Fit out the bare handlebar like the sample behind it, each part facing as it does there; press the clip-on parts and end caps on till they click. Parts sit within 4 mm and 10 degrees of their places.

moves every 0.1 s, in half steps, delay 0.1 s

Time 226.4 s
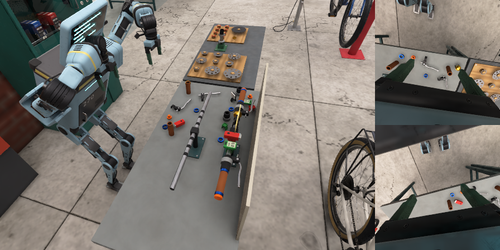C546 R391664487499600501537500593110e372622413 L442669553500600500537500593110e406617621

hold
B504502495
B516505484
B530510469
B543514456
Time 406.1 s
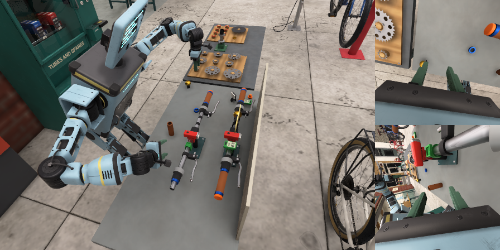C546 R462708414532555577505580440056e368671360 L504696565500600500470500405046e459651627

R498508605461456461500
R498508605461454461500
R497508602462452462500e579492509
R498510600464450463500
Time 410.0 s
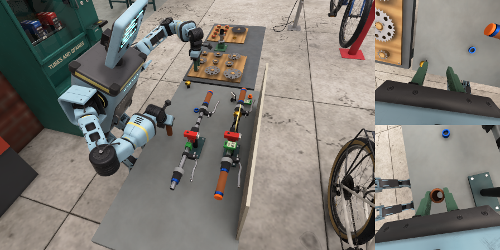C546 R462719459517585549594501465031e408670369 L504696566500600500470500405046e459651627

R494494390531536507500
R494502390531534510500
R491506390533534511500
R491504390536532513500
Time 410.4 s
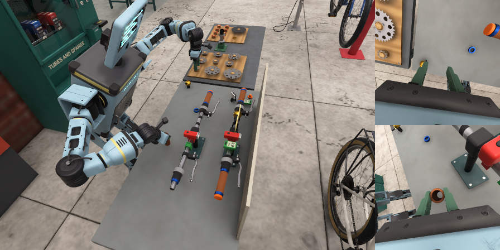C546 R460718435527575560581515444031e380672360 L504696565500600500470500405046e459651627

R489506389538530514500
R489508389540530516500
R488508391540530518500
R489506389539530520500
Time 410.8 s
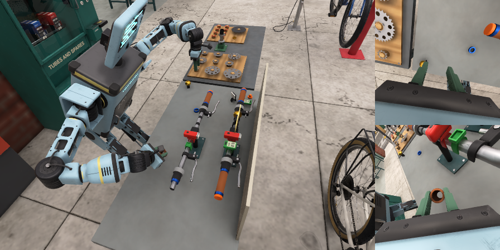C546 R457719411537559572564540434031e362672360 L504696565500600500470500405046e459651628

R490506388541530521500
R492504389542532519500
R496502386544536520500
R499496384546538521500
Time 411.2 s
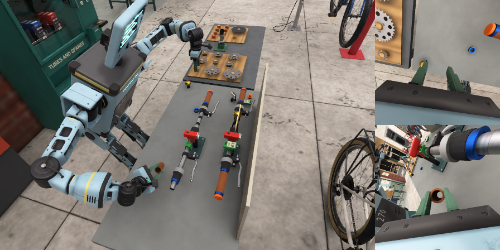C546 R455720387547542578541568439031e358673361 L504696565500600500470500405046e459651628

R502494383550536522500
R505490383554536520500
R508486385557534519500e542520498
R507484398553526517500
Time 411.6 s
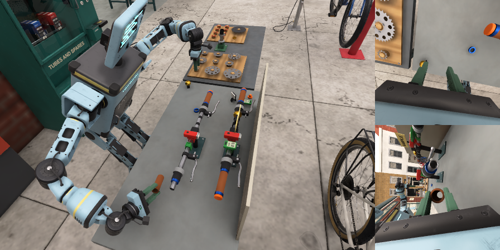C546 R454719361563521574515591461031e361676361 L504696565500600500470500405046e459651627

R508484415548518514500
R505492439538512512500
R504496463526506507500
R502498485
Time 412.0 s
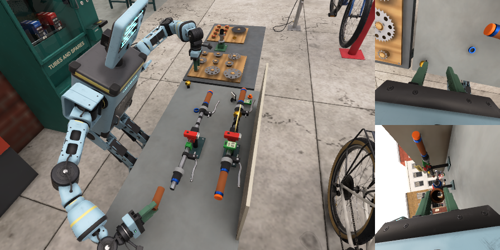C546 R455716342573503568501600494031e372682361 L504696565500600500470500405046e459651627

hold
R500500500
hold
R500500500502500501500
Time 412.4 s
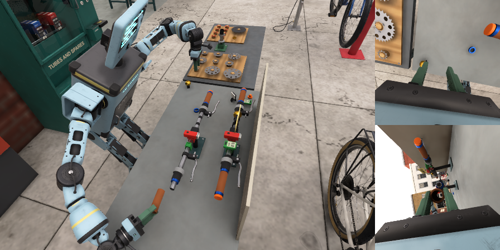C546 R455715340574500567500600499031e375684361 L504696565500600500470500405046e459651627

hold
hold
R513500501500502500500
R526500500
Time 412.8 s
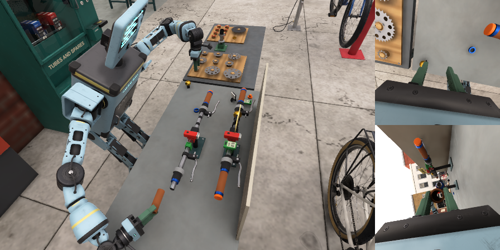C546 R455715340574500567500600500031e375684361 L504696565500600500470500405046e459651627

R533500500500502500500
R533498500
R533498500500502500500
R531500500500504500500
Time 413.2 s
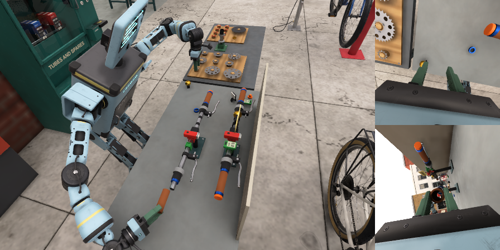C546 R461715340575500567500600500031e380685362 L504696565500600500470500405046e459651627

R520500506
R509500513
R501500513
R503500511
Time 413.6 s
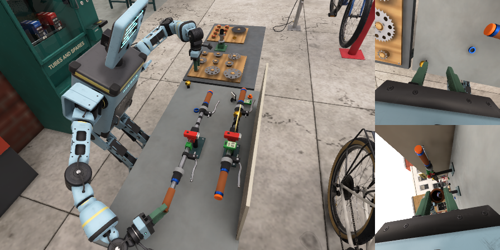C546 R466715341576500565500600500031e381685362 L504696565500600500470500405046e459651627

R505500515500498500500
R506500520
hold
hold
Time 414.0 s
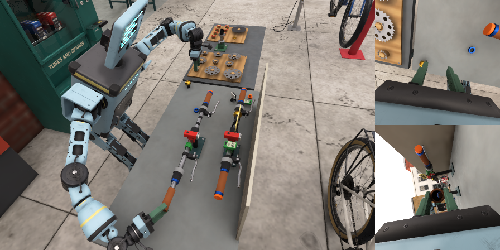C546 R466715342577501564500600499031e379684362 L504696565500600500470500405046e459651627

hold
R505502508
R501502498
R499502497
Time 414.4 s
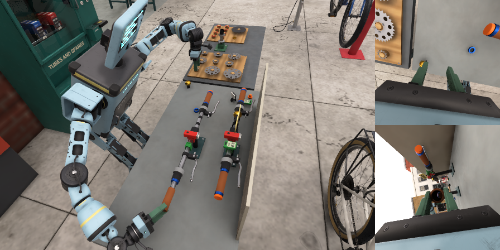C546 R466715342576500565500600500031e380685362 L504696565500600500470500405046e459651627

R497502498
R496502502
R500500504
R503500507
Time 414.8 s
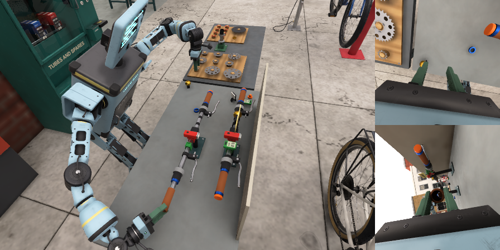C546 R465716342576501565500600500031e381686362 L504696565500600500470500405046e459651628

R503500507
R503500507
hold
hold
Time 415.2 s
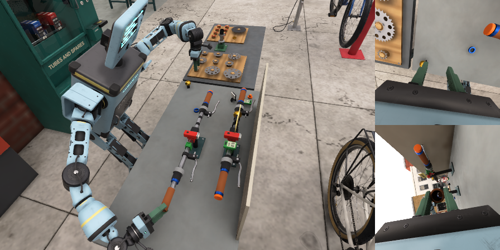C546 R465716342576501565500600500031e380685362 L504696565500600500470500405046e459651627

R502500501
R501500498
R499502497
hold
R499502502
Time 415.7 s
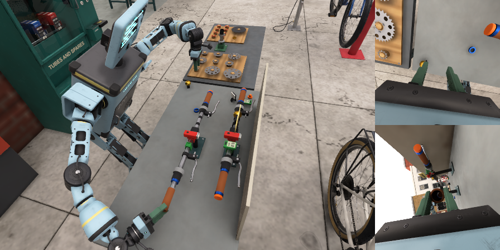C546 R466716342576501565500600500031e381686362 L504696566500600500470500405046e459651627

R501500506
R503500507
R503500507
R505500508
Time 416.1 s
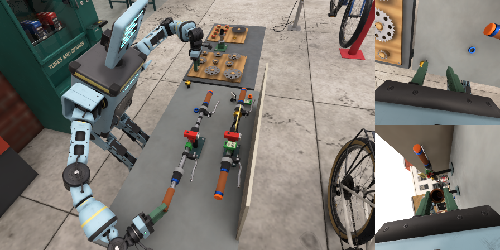C546 R465716342576501565500600500031e380685362 L504696565500600500470500405046e459651627

hold
hold
R502500501
R499500497
R500502496
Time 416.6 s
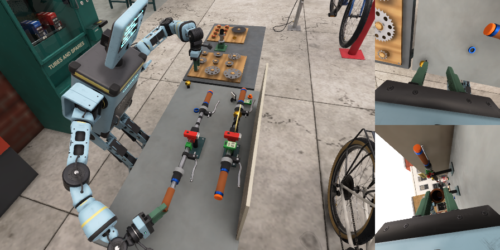C546 R465716342576500565500600500031e380686362 L504696565500600500470500405046e459651627

R502502497
R504502500
R502500504
R503500507
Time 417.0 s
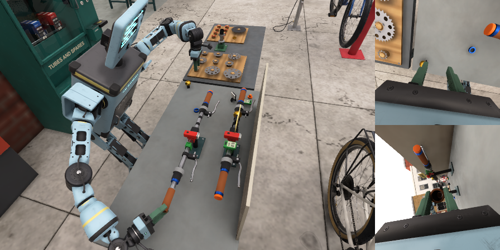C546 R466717341576501565500600500031e382686362 L504696565500600500470500405046e459651627

R502498508
hold
hold
hold
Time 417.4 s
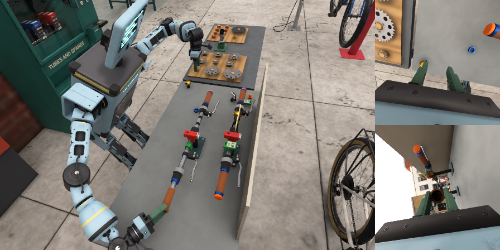C546 R466717342576501565499600500031e380686362 L504696565500600500470500405046e459651627

R504500509
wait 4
R502498508
hold
R505496508
hold
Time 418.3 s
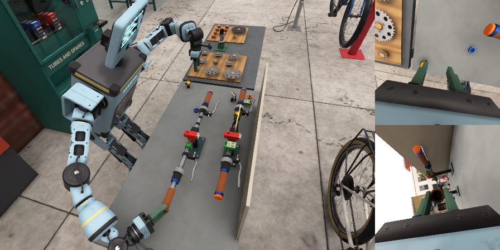C546 R466717342576501565499600499031e380686362 L504696565500600500470500405046e459651627

R506498509
R506500509
hold
R505502508
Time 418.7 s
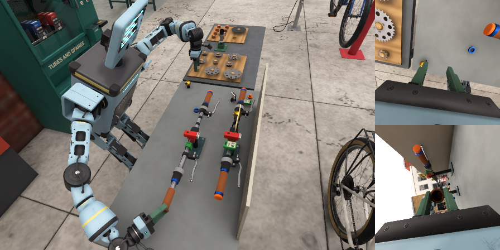C546 R466717342576501565500600500031e381686362 L504696565500600500470500405046e459651627

hold
R505502508
R502504508
R502502508
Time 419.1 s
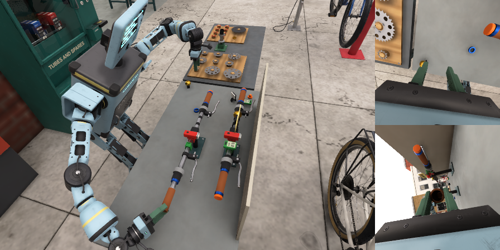C546 R466717342576500565500600500031e381686362 L504696565500600500470500405046e459651627

R499502509
R499500509
R501498510
R501498510
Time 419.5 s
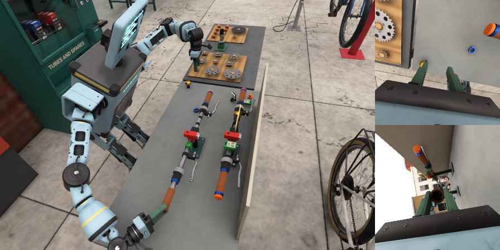C546 R465717342576500564500600500031e380686362 L504696565500600500470500405046e459651627

R501496510
R504496509
R505494508
R506494509
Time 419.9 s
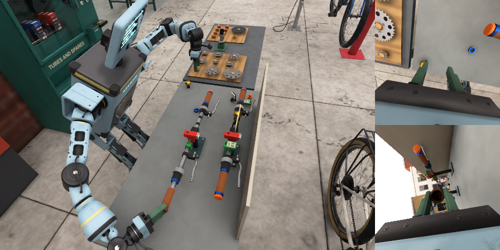C546 R465716342576501565499600499031e379685362 L504696565500600500470500405046e459651627

R509496508
R502500504
R499500502
R500500504500500500500
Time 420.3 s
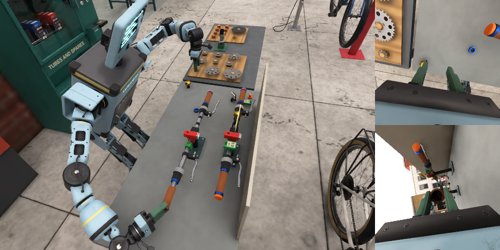C546 R466716343575501566500600500031e380685362 L504696566500600500470500405046e459651628

R502500508
R504500512
R503500514
R503500514
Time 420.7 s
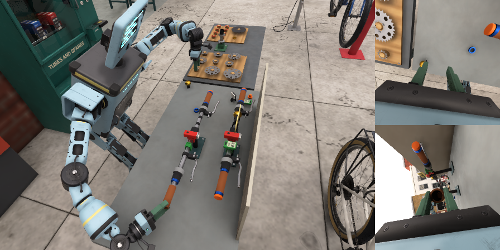C546 R467716345575501566499600499031e379685362 L504696565500600500470500405046e459651627

R503500514
R503500514500498500500
R503500514
R503500514
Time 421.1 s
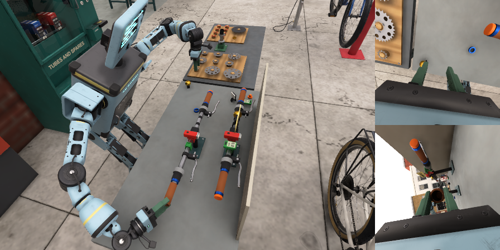C546 R468716348575501566499600499031e377684361 L504696565500600500470500405046e459651627

R503500514500500500500
R503498514
R503498514
R505500515
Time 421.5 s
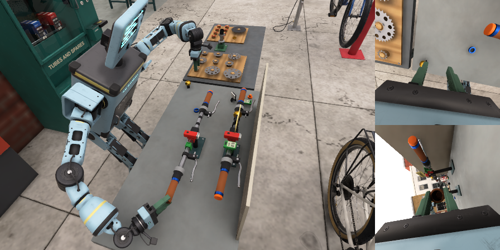C546 R469716351576501565499600499031e375683361 L504696565500600500470500405046e459651627

R505500515501500498500
R504500512
R504498512
R503498514
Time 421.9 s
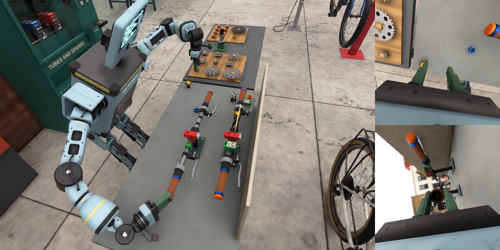C546 R470716353576500565500600500031e374683361 L504696565500600500470500405046e459651627

R503498514
R503500514
R505500515
R505500515500500500500
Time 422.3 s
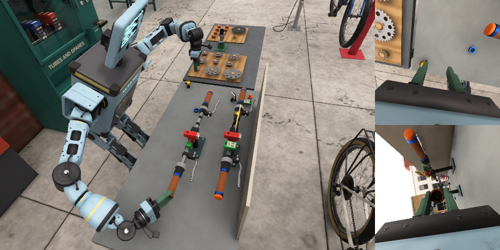C546 R471716356576501565500600499031e372682361 L504696565500600500470500405046e459651627

R504500512
R504500512
R503500514
R503500514
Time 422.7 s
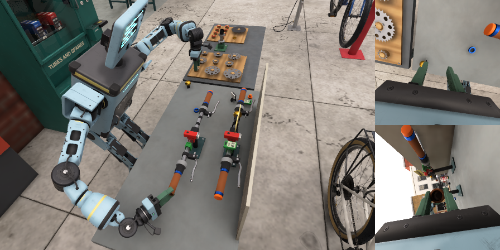C546 R472716359576501565500600499031e372682361 L504696565500600500470500405046e459651627

R504500512
R503498511
hold
hold
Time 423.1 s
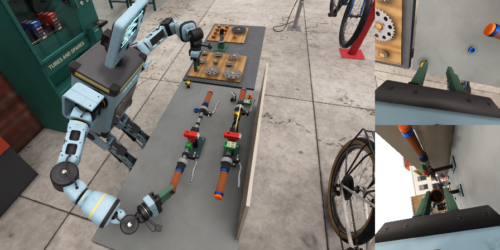C546 R472716362576501565500600499031e371682361 L504696565500600500470500405046e459651627

R500500500
hold
hold
R500500500500498500500
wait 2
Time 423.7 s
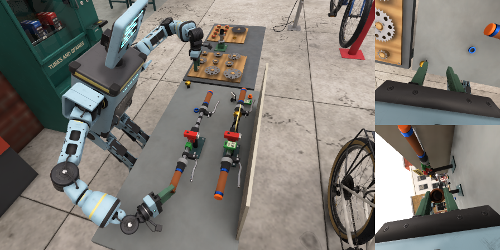C546 R473716362575501566500600499031e371682361 L504696565500600500470500405046e459651627

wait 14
R500498500503500499500
hold
hold
R499498502500500500500
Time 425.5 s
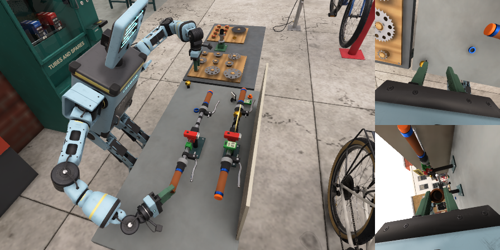C546 R473716362576501565500600500031e371682361 L504696565500600500470500405046e459651627

hold
R500500500500500500500
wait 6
R500500500498498499500
hold
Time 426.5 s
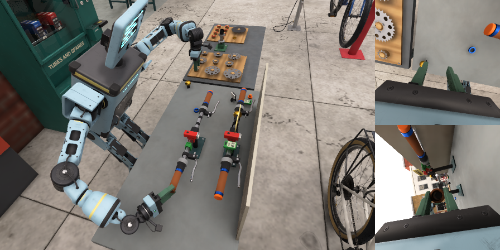C546 R473716362576501565499600499031e371682361 L504696565500600500470500405046e459651627

hold
R499500502
R499500502502500501500
hold
hold
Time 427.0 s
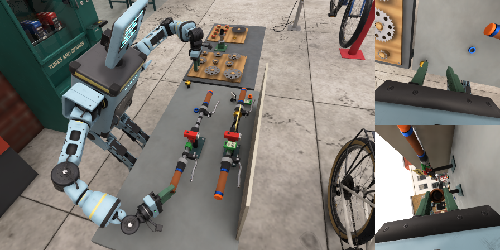C546 R473716362575501566500600499031e371682361 L504696565500600500470500405046e459651627

R500500500
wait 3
R505500518
R510500532
R511500531
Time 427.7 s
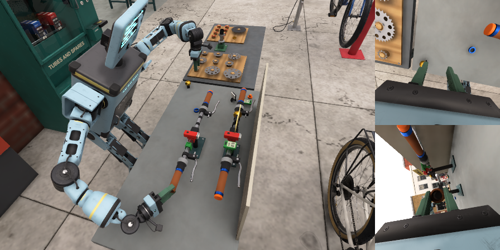C546 R473716363575501566499600499031e371682361 L504696565500600500470500405046e459651627

R508500521
hold
R503500507
hold
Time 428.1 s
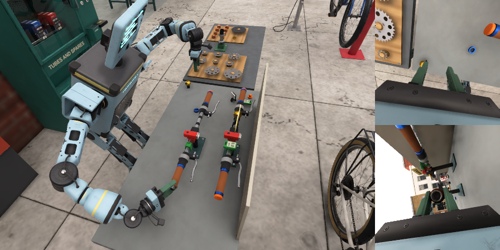C546 R474716367576501566499600499031e370682361 L504696565500600500470500405046e459651627

hold
R502500501
R501500498500500500516
R500500496
R499502497
hold
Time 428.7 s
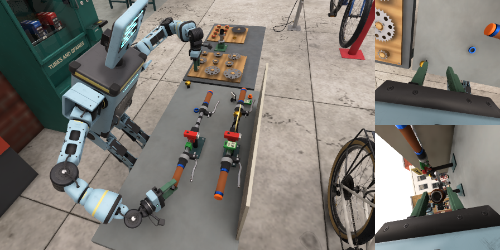C546 R475716367575501566499600499047e371682361 L504696566500600500470500405046e459651627

R500500500
hold
hold
R487500509
R473500521498500499500
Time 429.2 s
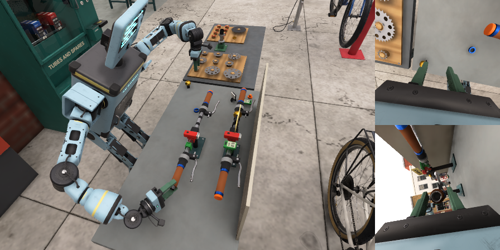C546 R474716367575501566499600499047e371682361 L504696565500600500470500405046e459651627

R462500535490498496500
R458502552480496494500
R467502576465492492500
R483500595453488489500
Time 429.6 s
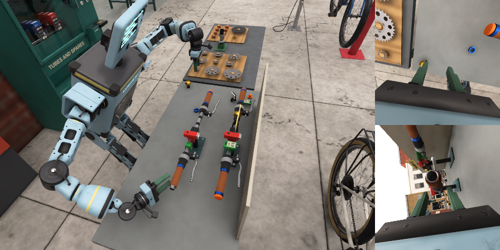C546 R466717376574506567502599489047e362678361 L504696565500600500470500405046e459651627

R500500606446482488500
R510502608448478489500
R515504608451478491500
R516506607454478490513
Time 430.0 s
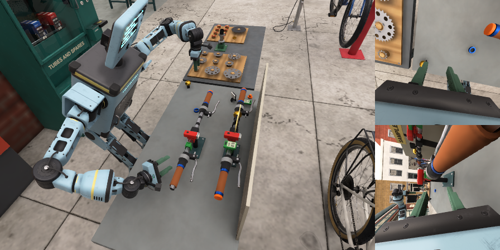C546 R467717399566527570514587453047e358675361 L504696565500600500470500405046e459651627

R516508607458478488500e547502496
R517508608462476488500
R517508608464476489500
R516512607467478489500
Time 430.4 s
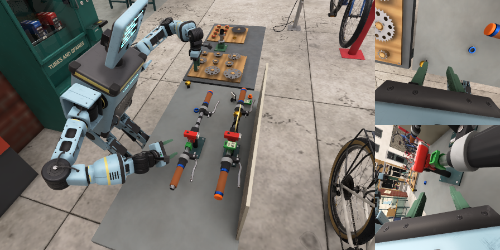C546 R471719423557543570530568433060e368675360 L504696565500600500470500405046e459651627

R517512605468480487500
R517514605471480486500
R519514606474480486500
R520516604476480485500e607484529
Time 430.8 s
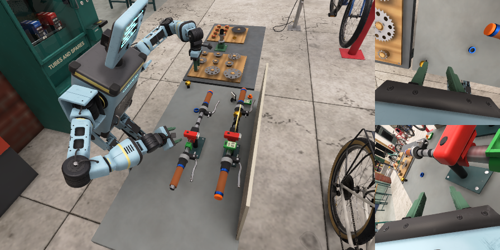C546 R475721446550554567547548426060e386674361 L504696565500600500470500405046e459651627

R521516603476480485500
R522516604476480485500
R525516603479480485500
R526516601479480485500e598518566
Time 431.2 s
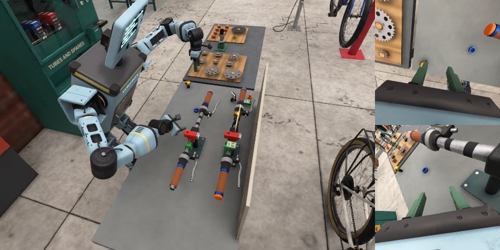C546 R480725469546561565562529428060e409674370 L504696565500600500470500405046e459651627

R528518602479478485500e595508574
R532520603479478485500e594500587
R536522601478476486500
R539524595479476489500
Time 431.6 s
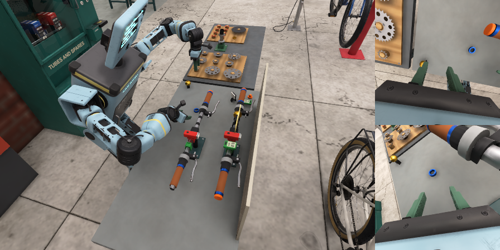C546 R487729491543566562576511436060e430676386 L504696565500600500470500405046e459651627

R543528593484482492500e567492601
R546530588489488495500e554498598
R543532571494492499500e538510583
R535532550498498499500e522520559
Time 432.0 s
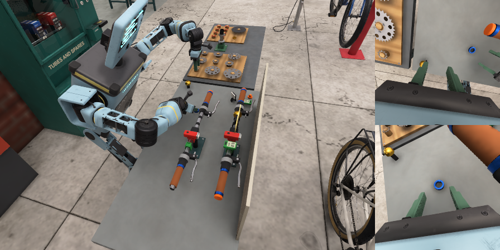C546 R497735511538571560584500446060e446674408 L504696565500600500470500405046e459651627

R521524527e510516532
R509516513e505510518
R505508503e501506506
Re500504500
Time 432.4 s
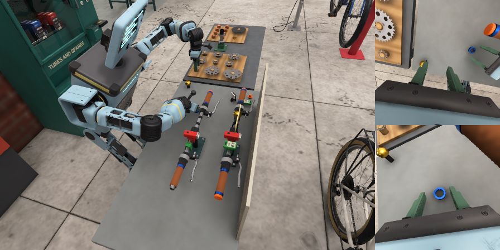C546 R501740516538571559584500446060e449677417 L504696565500600500470500405046e459651627

hold
hold
R507518504
R512534510
